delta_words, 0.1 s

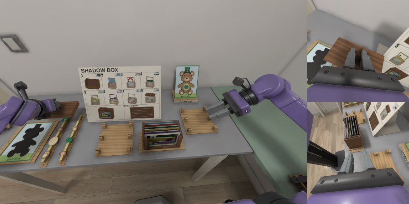R 242 381 312, -77 63 -4, -5 0 100, 28. L -468 400 377, -28 63 72, 93 2 35, 20. Base. Camera 561, 0 71 71, 100 0 0

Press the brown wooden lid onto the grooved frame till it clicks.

R right 0 L right 67 up 13 near 28 tipnear 1 close 20 B500500500
